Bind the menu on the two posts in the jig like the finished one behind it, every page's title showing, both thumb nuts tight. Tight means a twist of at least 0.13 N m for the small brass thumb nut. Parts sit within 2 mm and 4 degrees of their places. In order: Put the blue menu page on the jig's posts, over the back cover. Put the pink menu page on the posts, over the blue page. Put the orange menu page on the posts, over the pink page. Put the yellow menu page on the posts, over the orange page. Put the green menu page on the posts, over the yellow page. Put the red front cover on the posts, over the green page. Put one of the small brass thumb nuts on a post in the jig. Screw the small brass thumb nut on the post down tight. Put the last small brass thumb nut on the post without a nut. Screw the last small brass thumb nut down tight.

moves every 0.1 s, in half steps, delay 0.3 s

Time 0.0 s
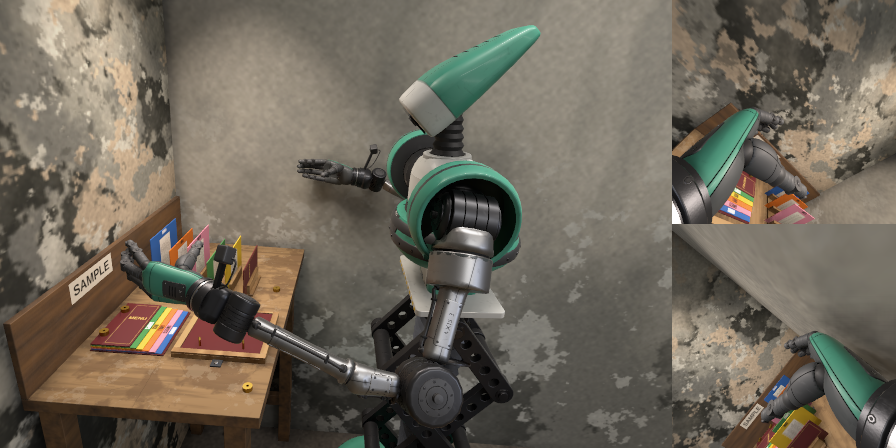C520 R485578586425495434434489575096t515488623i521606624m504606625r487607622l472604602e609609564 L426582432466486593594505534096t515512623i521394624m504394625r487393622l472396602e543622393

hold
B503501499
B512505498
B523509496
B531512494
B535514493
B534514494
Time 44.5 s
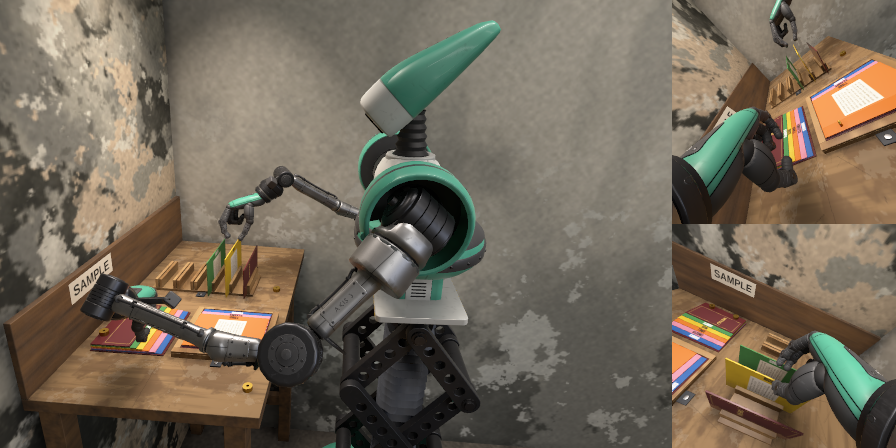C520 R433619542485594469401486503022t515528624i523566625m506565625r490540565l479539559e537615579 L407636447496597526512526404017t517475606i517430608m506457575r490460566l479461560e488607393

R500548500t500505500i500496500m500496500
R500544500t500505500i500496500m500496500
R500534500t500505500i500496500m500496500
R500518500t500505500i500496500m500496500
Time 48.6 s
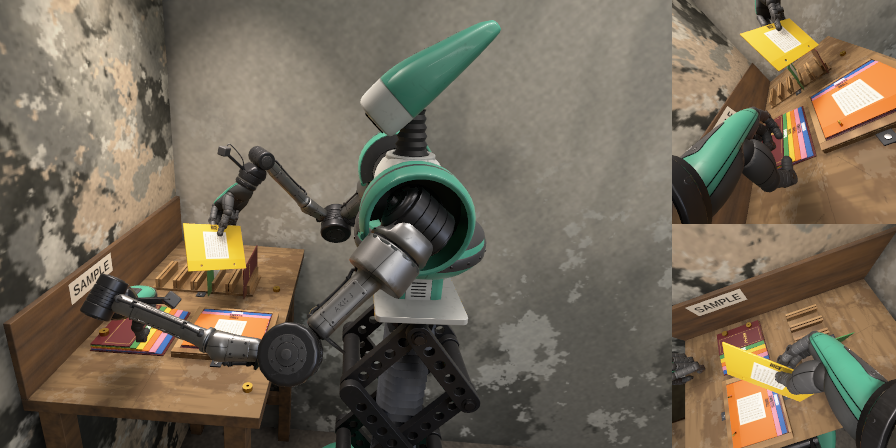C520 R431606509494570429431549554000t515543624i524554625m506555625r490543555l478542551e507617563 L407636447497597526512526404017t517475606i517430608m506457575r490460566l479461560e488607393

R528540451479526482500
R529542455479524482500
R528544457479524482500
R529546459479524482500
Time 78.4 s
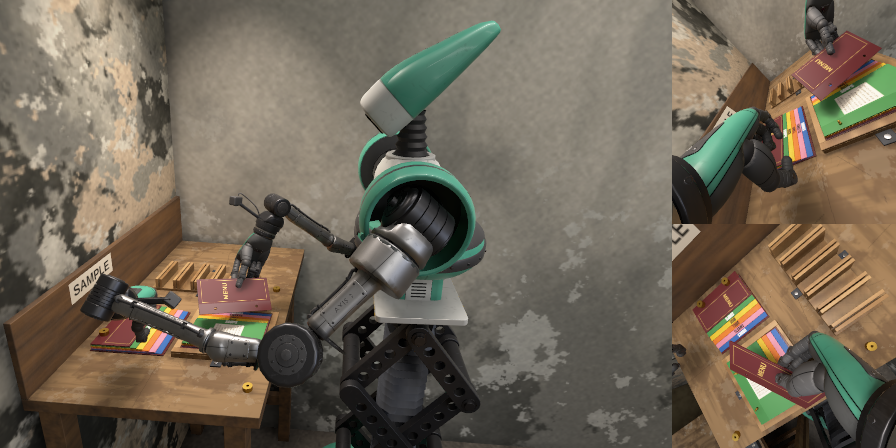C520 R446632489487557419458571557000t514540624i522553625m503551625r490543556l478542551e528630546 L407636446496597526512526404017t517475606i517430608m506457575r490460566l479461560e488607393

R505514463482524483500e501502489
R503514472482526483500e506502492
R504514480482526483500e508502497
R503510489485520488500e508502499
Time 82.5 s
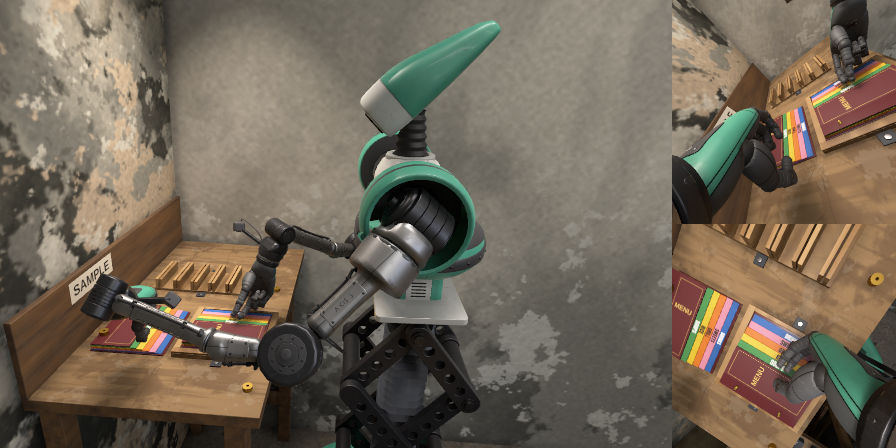C520 R447644482466559427486574566020t515529624i523565625m505564626r490542560l478540554e525628552 L407636447496597526512526404017t517475606i517430608m506457575r490460566l479461560e488607393

R475488521523474513500t500500501r500500502
R471486522521474514500r500500502l500500501
R468486525521474514500
R467486528523472513500
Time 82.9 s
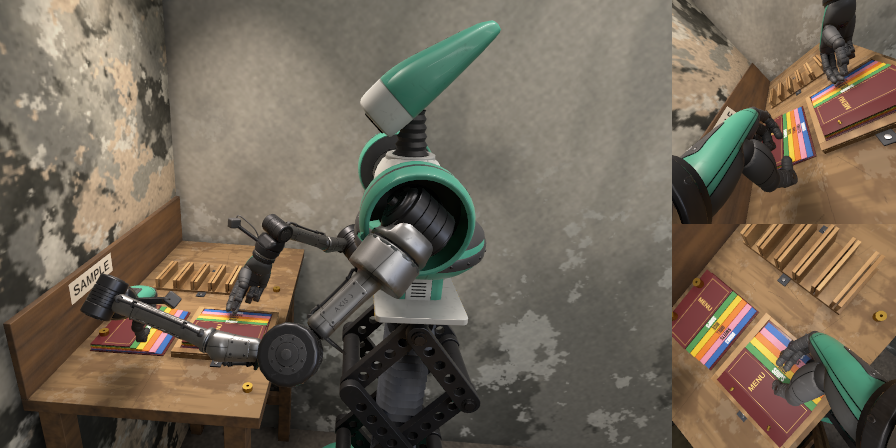C520 R443642486474568432465559573021t515528624i524565625m506565625r490540565l479539559e519625556 L407636447496597526512526404017t517475606i517430608m506457575r490460566l479461560e488607393

R466484530523472513500e473472532
R466484530521474514500e475472533
R464484531521474514500 L503500501499498498500
R462484531521474514500 L517504507495496497500
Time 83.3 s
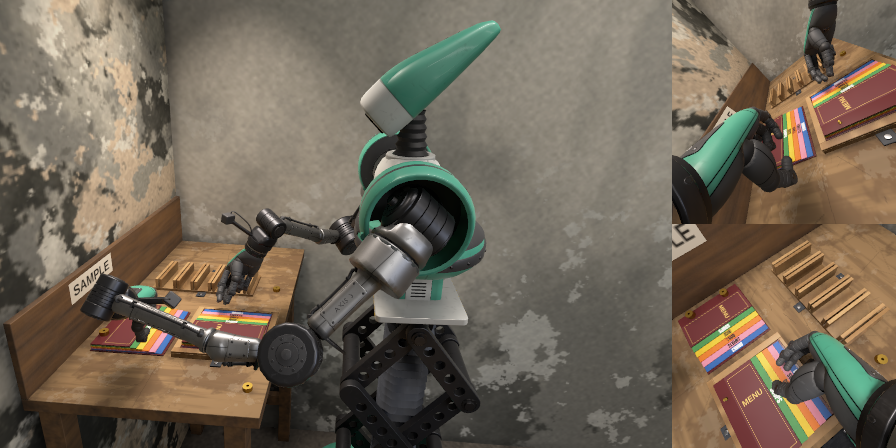C520 R436640491480577440445542572021t515529625i524565625m506565625r490540566l479539559e513620562 L407636447496597526512526404017t517475606i517430608m506457575r490460566l479461560e488607393

R462482531522474516500 L537508517491492499500
R462482531522474516500 L562512528487488498500
R463482533523474513500 L579518535484484497500
R463482533523474513500 L589524540484484495500
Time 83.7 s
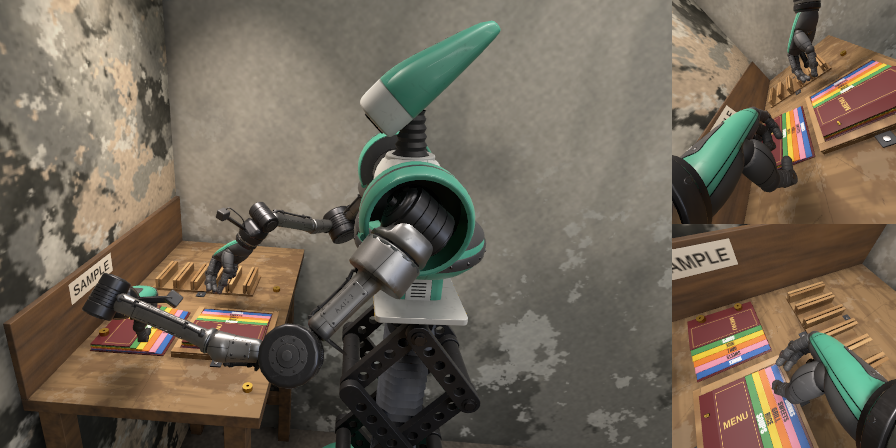C520 R428636499483585450428524565021t515529625i524565625m506565625r490540566l479539560e509614569 L410637448497597523514523404017t517475606i517430608m506457575r490460566l479461560e491609392

R463482533521474514500 L590528542485486494500
R463484533521474514500 L585534540486486496500
R463484533521474514500 L574540534486486496500
R462484531522474516500 L555538526488490496500
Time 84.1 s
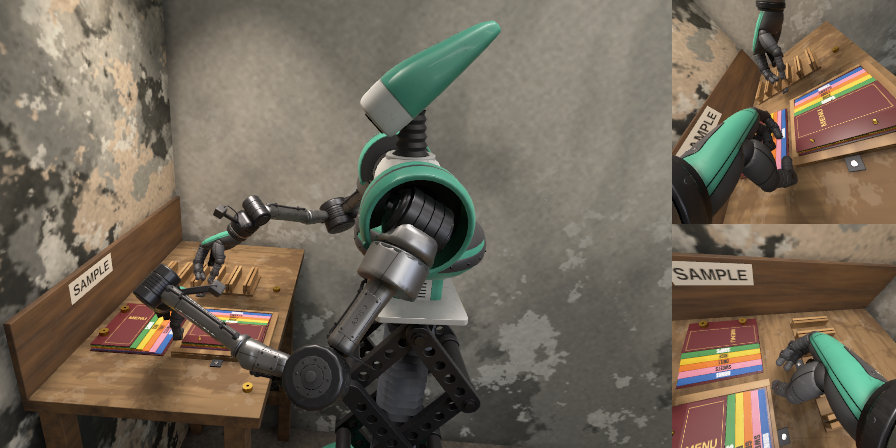C520 R420633506483591462414505552021t515529625i524565625m506565625r490540566l479539560e506609574 L427642455498599511526511404017t517475606i517430608m506457575r490460566l479461560e503615386

R464482531522472516500 L533532517491492497500
R463484533523474513500e495470523 L515526508
R464484531521474514500e494470521 L505520503
R464484531521474514500 L500512500
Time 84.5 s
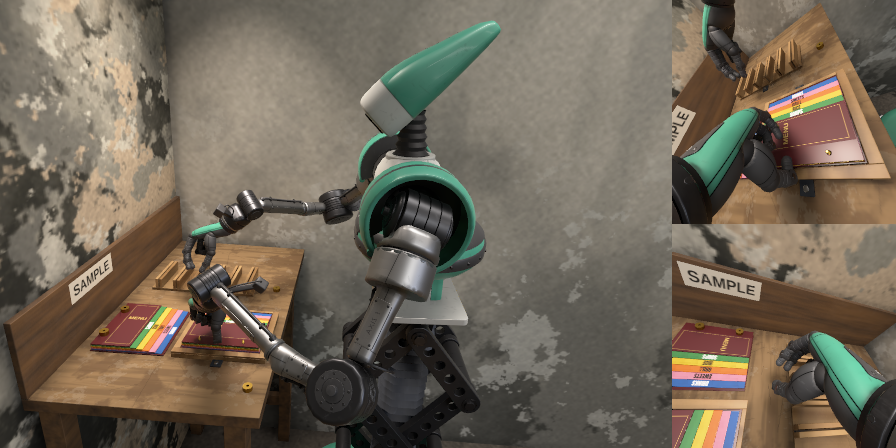C520 R412630514479594474406488533021t515529625i524565625m506565625r490540566l479539560e505603578 L441650461499600501534502406017t517475606i517430608m506457575r490460566l479461560e510618385

R464486533521474514500 L502514499
R464484533521474514500
R464486533521476514500
R468488525516480511500
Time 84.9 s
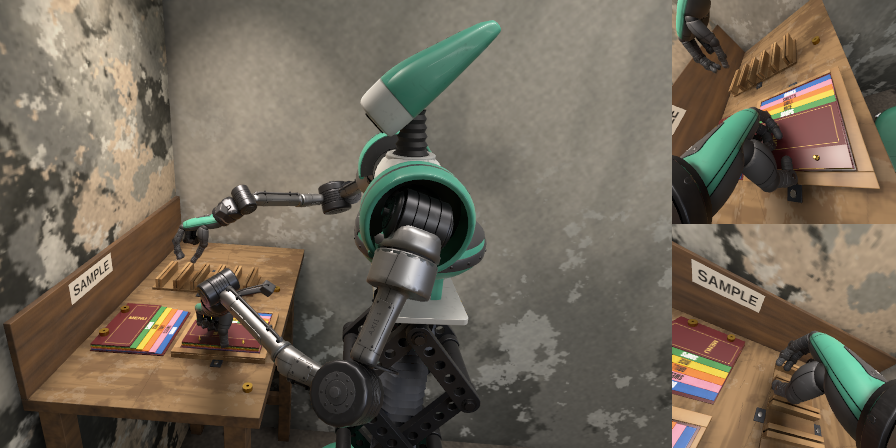C520 R404626521474595486404475510021t515529625i524565625m506565625r490540566l479539560e504597582 L442653462499600500536501407017t517475606i517431607m506457575r490460566l479461560e511618385

R477492518513484508500 Li500500502
R489496510
Lt501501502i500499502
hold
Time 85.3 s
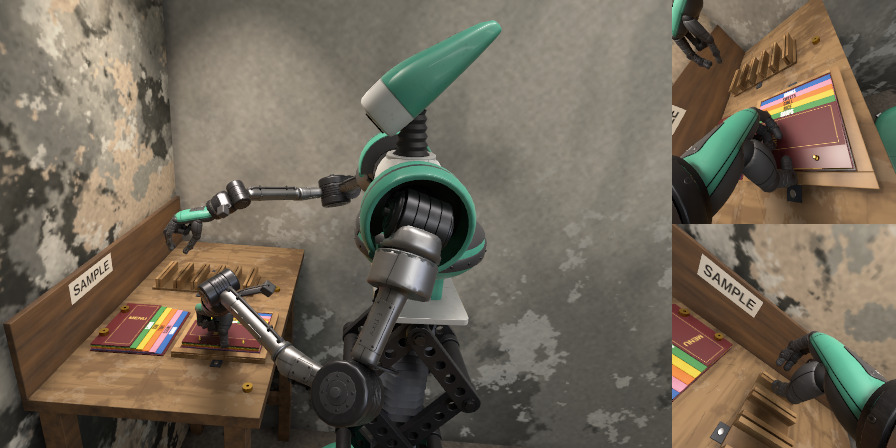C520 R396623528467594494406467490021t515529625i524565625m506565625r490540566l479539560e503594584 L442653462499600500536501407017t517475606i517431607m506457575r490460566l479461560e511618385

hold
Li499498503
hold
R497502499
hold
Lt501502502
hold
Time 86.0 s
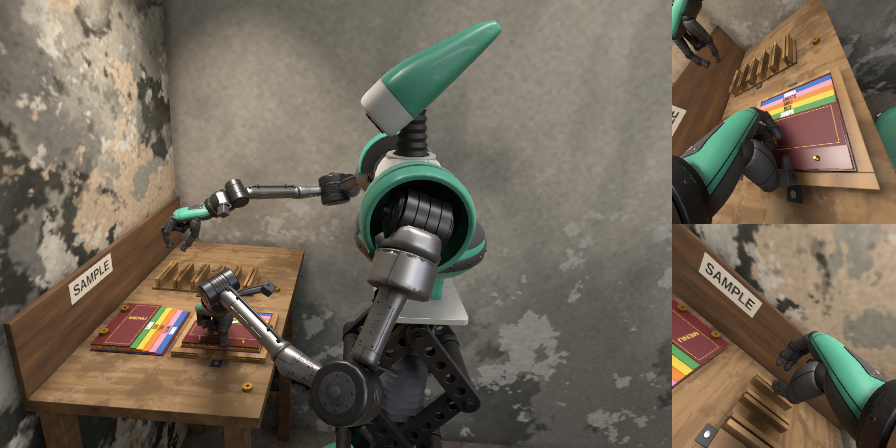C520 R396623528466594495407466487021t515529625i524565625m506565625r490540566l479539560e503594584 L442652462499600501536501407016t517475606i517431607m506457575r490460566l479461560e511618385

Li499497503
L501512497
L501502496i499496503
L504488492
L509464482500496500500
L519444468500492500500t500499499i500500499
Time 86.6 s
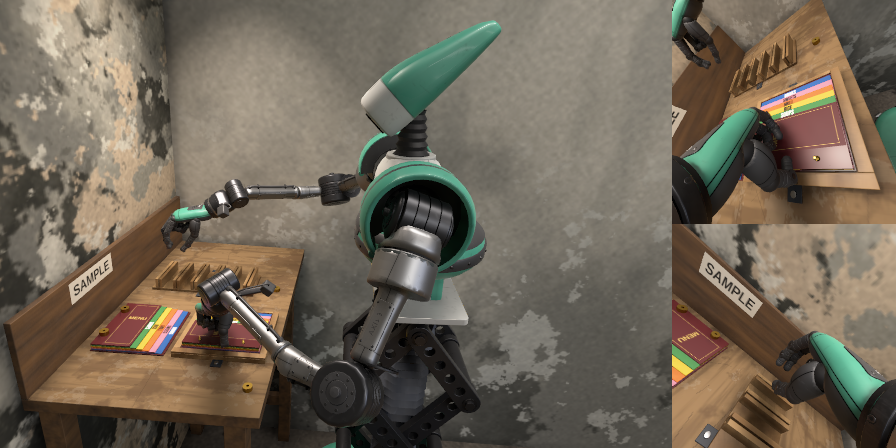C520 R396623528466594495407466487021t515529625i524565625m506565625r490540566l479539560e503594584 L442652462500600500535501406017t517476607i517431608m506457575r490460566l479461560e510618385

L533444447500488500500i501502498
L546456428499486498500
L552478415499484498500i500501499
L555500410499484498500i500501499
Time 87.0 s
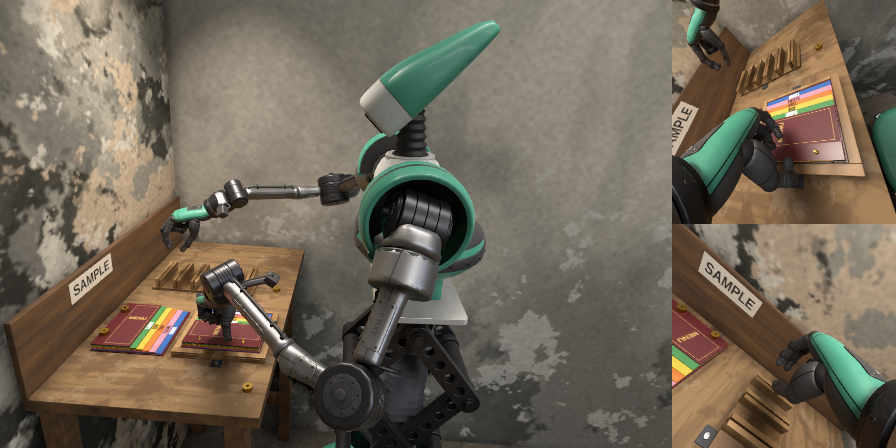C520 R395623528466594495407466487021t515529625i524565625m506565625r490540566l479539560e503594584 L446643455499600500541501409018t518476607i517429609m506457575r490460566l479461560e514615378

L552526415500486500500t499500499
L545544426500486500500
L534548444499488498500
L522544465499490498500
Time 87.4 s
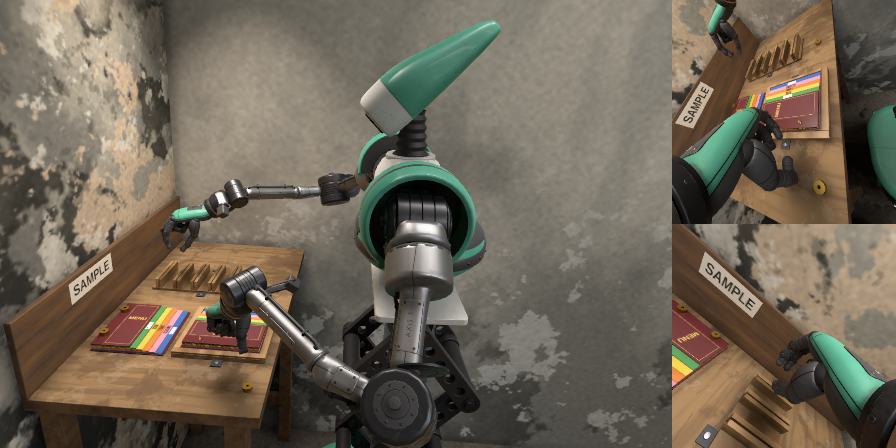C520 R395623528466594495407466487021t515529625i524565625m506565625r490540566l479539560e503594584 L458642437499600500550501414017t517476607i517430608m506457575r490460566l479461560e532603363

L511526482
hold
L500500500
hold
